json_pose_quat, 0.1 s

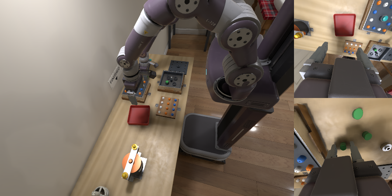R 533 -93 22, 0 -1 -100, -1 -100 1, 44. L 457 238 244, 0 0 -100, 0 -100 0, 94. Base. Camera 226 624 800, 26 -54 -80, -95 -27 -12
{"right": {"position": [0.533, -0.093, 0.022], "rotation": [0.003, 1.000, -0.003, 0.002], "gripper": 0.044}, "left": {"position": [0.457, 0.238, 0.244], "rotation": [0.000, 1.000, 0.000, -0.001], "gripper": 0.094}, "base": [0.000, 0.000, 0.000]}

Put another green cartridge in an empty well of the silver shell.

{"right": {"position": [0.534, -0.093, 0.023], "rotation": [0.001, 1.000, -0.003, 0.002]}}
